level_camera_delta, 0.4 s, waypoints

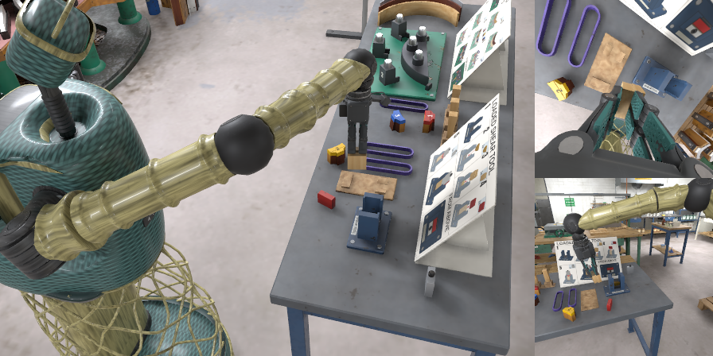R 160 1040 1162, -1 98 -19, -12 -19 -98, 18. Camera 1230, -6 70 71, 100 8 0

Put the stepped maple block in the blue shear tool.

R510495450505568495482
